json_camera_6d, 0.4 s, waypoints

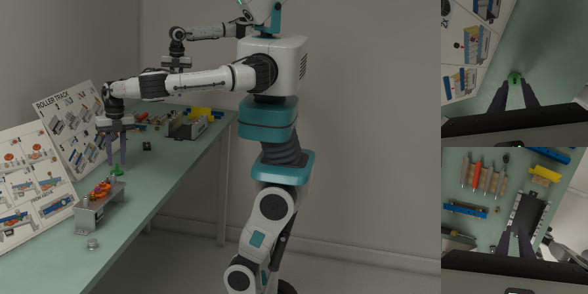R -196 -238 2249, -4 94 33, 100 6 -5, 20. L -372 50 1816, -4 94 33, 92 -10 38, 34. Base. Camera 719, 4 -94 -33
{"right": {"position": [-0.196, -0.238, 2.249], "rotation": [0.065, -0.329, 0.942, 0.997, 0.064, -0.046], "gripper": 0.020}, "left": {"position": [-0.372, 0.050, 1.816], "rotation": [-0.393, -0.319, 0.862, 0.919, -0.100, 0.382], "gripper": 0.034}, "base": [0.000, 0.000, 0.000]}

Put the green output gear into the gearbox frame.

{"right": {"position": [-0.196, -0.238, 2.249], "rotation": [0.065, -0.328, 0.943, 0.997, 0.063, -0.046], "gripper": 0.020}, "left": {"position": [-0.373, 0.074, 1.824], "rotation": [-0.393, -0.319, 0.862, 0.919, -0.099, 0.382], "gripper": 0.034}, "base": [0.000, 0.000, 0.000]}
